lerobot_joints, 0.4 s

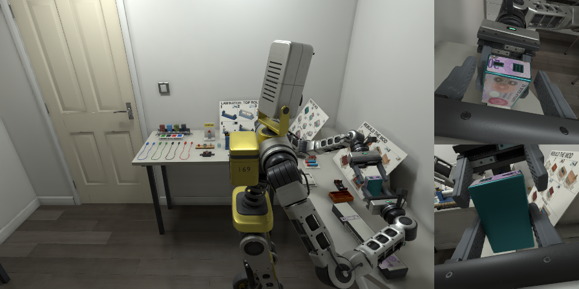R joints 27 37 -31 97 129 -62 98, 433 -63 238, 0 100 0, 100 0 8, 54. L joints 45 21 -38 106 -95 68 -37, 431 -55 277, 3 -91 -42, -100 0 -9, 76. Torso joints 470. Base. Camera -112 -899 868, -6 89 -45, 100 4 -4
{"right_j1.pos": 27.0, "right_j2.pos": 37.5, "right_j3.pos": -30.6, "right_j4.pos": 96.5, "right_j5.pos": 129.5, "right_j6.pos": -61.8, "right_j7.pos": 97.9, "right_grip.pos": 49, "left_j1.pos": 44.5, "left_j2.pos": 20.9, "left_j3.pos": -37.9, "left_j4.pos": 105.6, "left_j5.pos": -95.0, "left_j6.pos": 68.3, "left_j7.pos": -37.2, "left_grip.pos": 70, "t1.pos": 470.1, "forward.pos": 0.0, "left.pos": 0.0, "turn_left.pos": 0.0}

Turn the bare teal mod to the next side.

{"right_j1.pos": 27.0, "right_j2.pos": 37.5, "right_j3.pos": -30.5, "right_j4.pos": 96.6, "right_j5.pos": 129.5, "right_j6.pos": -61.7, "right_j7.pos": 98.0, "right_grip.pos": 13, "left_j1.pos": 44.5, "left_j2.pos": 23.5, "left_j3.pos": -35.8, "left_j4.pos": 107.0, "left_j5.pos": -92.4, "left_j6.pos": 69.7, "left_j7.pos": -37.4, "left_grip.pos": 70, "t1.pos": 470.1, "forward.pos": 0.0, "left.pos": 0.0, "turn_left.pos": 0.0}
